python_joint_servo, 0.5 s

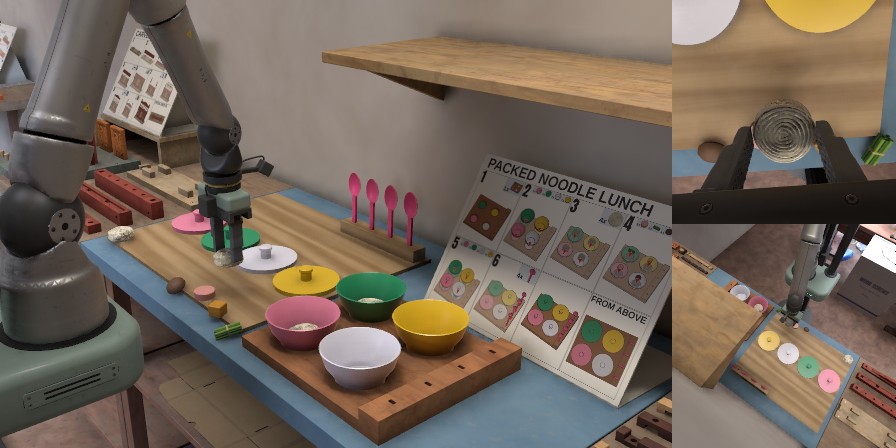R joints -16 22 3 131 -2 28 20, 395 123 105, 0 1 -100, 1 -100 -1, 52. Torso joints 499. Base. Camera -239 -1023 650, 57 74 -36, 79 -62 -2
arm.servo_j([-0.287, 0.375, 0.049, 2.283, -0.027, 0.481, 0.349])
arm.gripper.move(0.052)
torso.move(0.499)
base.move(0.000, 0.000, 0.000)

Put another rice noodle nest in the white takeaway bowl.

arm.servo_j([0.027, 0.320, 0.025, 2.339, -0.011, 0.482, 0.000])
arm.gripper.move(0.048)
